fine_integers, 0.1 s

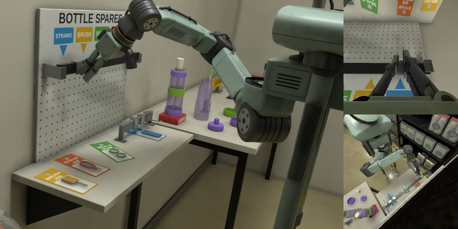R 718 115 277, 65 5 -76, -7 100 0, 10. Base. Camera 43 972 508, 40 -87 -29, -88 -45 13
71752,11520,27687,-897,24251,335,966,0,0,0

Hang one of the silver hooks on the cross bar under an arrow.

71751,11524,27685,-896,24265,343,1400,0,-4,1
